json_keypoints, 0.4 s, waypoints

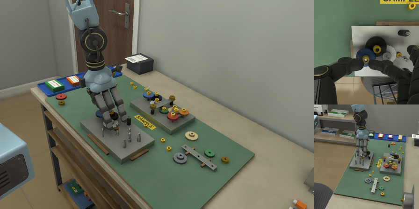R 564 129 88, 11 -2 -99, -23 -97 -1, 8, tips 0 -17 158, 30 95 176, 0 14 160, -30 96 176. Camera 47 -420 596, 72 44 -54, 57 -82 10
{"arm": {"points": [550.6, 130.8, 206.9, 566.8, 142.2, 87.7, 560.5, 115.0, 87.5], "thumb": [0.0, -17.4, 158.4], "index": [30.3, 94.9, 176.1], "middle": [0.0, 13.8, 160.3], "ring": [-30.3, 95.8, 175.9]}}

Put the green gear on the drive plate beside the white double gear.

{"arm": {"points": [574.3, 61.5, 226.9, 592.7, 82.9, 107.8, 581.9, 36.2, 107.4], "thumb": [0.0, -27.9, 158.4], "index": [30.3, 114.8, 164.6], "middle": [0.0, 25.5, 160.4], "ring": [-30.3, 117.5, 162.5]}}
